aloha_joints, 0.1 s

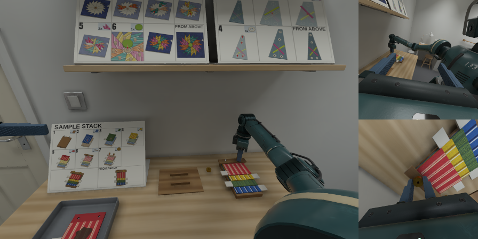R joints 39 59 -8 53 51 -102 120, 421 -641 69, -1 2 -100, -53 85 2, 25. L joints 57 23 -18 96 -52 88 -37, 397 61 414, -39 -92 -7, -92 39 3, 110. Torso joints 411. Base. Camera 106 -51 535, 76 -51 -39, -56 -83 0
[0.988, 0.396, -0.316, 1.682, -0.901, 1.533, -0.642, 1.00, 0.677, 1.035, -0.141, 0.933, 0.883, -1.772, 2.102, 0.22, 0.411, 0.000, 0.000, 0.000]

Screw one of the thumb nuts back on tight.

[0.988, 0.396, -0.316, 1.682, -0.901, 1.533, -0.641, 1.00, 0.676, 1.035, -0.140, 0.936, 0.883, -1.774, 2.104, 0.18, 0.411, 0.000, 0.000, 0.000]
